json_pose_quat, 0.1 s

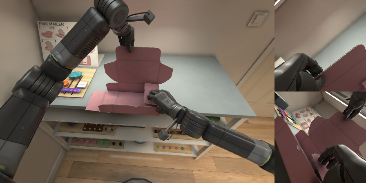R 449 -64 942, 52 20 -83, 65 55 53, 55, tips 15 11 125, 21 82 125, 4 80 125, -12 76 122, -27 77 109. L 592 54 1141, 10 -2 -100, -99 12 -10, 0, tips 17 -46 120, 21 -57 124, 3 -57 124, -13 -56 122, -28 -72 109. Base. Head 2 45. Camera 84 2 1410, 69 3 -72, 4 -100 0
{"right": {"position": [0.449, -0.064, 0.942], "rotation": [0.198, 0.426, 0.857, 0.213], "gripper": 0.055, "thumb": [0.015, 0.011, 0.125], "index": [0.021, 0.082, 0.125], "middle": [0.004, 0.080, 0.125], "ring": [-0.012, 0.076, 0.122], "little": [-0.027, 0.077, 0.109]}, "left": {"position": [0.592, 0.054, 1.141], "rotation": [0.030, -0.663, 0.747, -0.040], "gripper": 0.000, "thumb": [0.017, -0.046, 0.120], "index": [0.021, -0.057, 0.124], "middle": [0.003, -0.057, 0.124], "ring": [-0.013, -0.056, 0.122], "little": [-0.028, -0.072, 0.109]}, "base": [0.000, 0.000, 0.000], "head": [0.036, 0.786]}

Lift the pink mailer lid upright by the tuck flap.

{"right": {"position": [0.455, -0.060, 0.921], "rotation": [0.197, 0.414, 0.863, 0.212], "gripper": 0.054, "thumb": [0.015, 0.012, 0.125], "index": [0.021, 0.081, 0.125], "little": [-0.027, 0.078, 0.109]}, "left": {"position": [0.591, 0.054, 1.137], "rotation": [0.029, -0.663, 0.747, -0.033], "thumb": [0.020, -0.071, 0.105], "index": [0.020, -0.038, 0.115], "middle": [0.004, -0.051, 0.121], "ring": [-0.012, -0.052, 0.120], "little": [-0.027, -0.070, 0.109]}, "head": [0.034, 0.784]}
